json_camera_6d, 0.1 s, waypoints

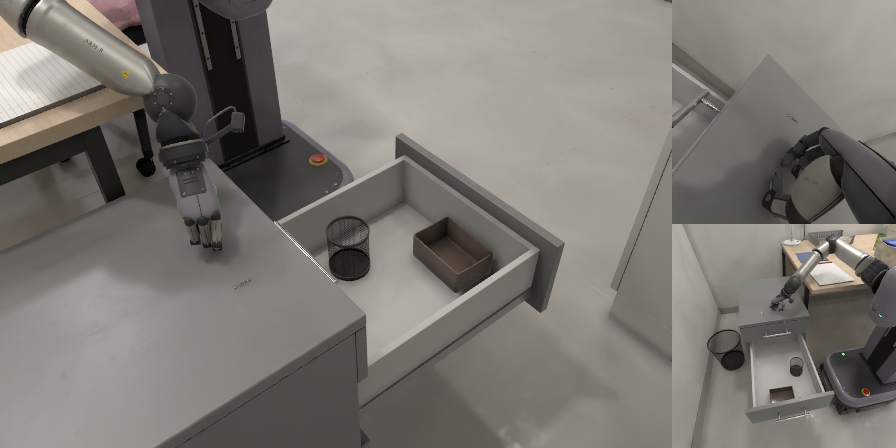R -171 23 882, 6 73 69, 29 65 -71, 7, tips 14 25 90, 15 53 91, 5 36 62, -8 34 55. Camera 1213, -6 -72 -69
{"arm": {"position": [-0.171, 0.023, 0.882], "rotation": [0.957, -0.237, 0.170, 0.286, 0.646, -0.708], "gripper": 0.007, "thumb": [0.014, 0.025, 0.090], "index": [0.015, 0.053, 0.091], "middle": [0.005, 0.036, 0.062], "ring": [-0.008, 0.034, 0.055]}}

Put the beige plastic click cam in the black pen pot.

{"arm": {"position": [-0.171, 0.026, 0.885], "rotation": [0.957, -0.237, 0.165, 0.282, 0.649, -0.707], "gripper": 0.006, "thumb": [0.014, 0.026, 0.090], "index": [0.015, 0.053, 0.091], "middle": [0.004, 0.037, 0.062], "ring": [-0.009, 0.034, 0.055]}}
